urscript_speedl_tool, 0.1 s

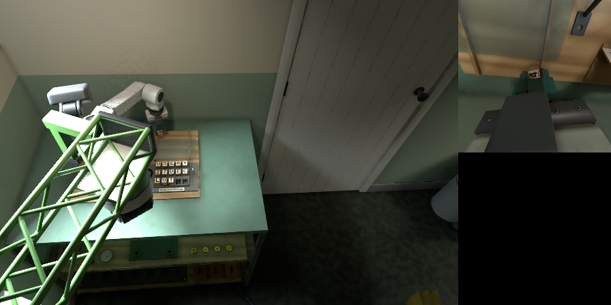R -271 1196 1049, 0 100 0, -93 0 -36, 33. Base. Camera 1266, 4 79 61, 100 -6 0

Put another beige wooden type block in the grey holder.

speedl(in_tool([0.002, 0.000, 0.070, 0.00, 0.00, 0.00]), a=5)
rq_move(166)
set_base([0.000, 0.000, 0.00])
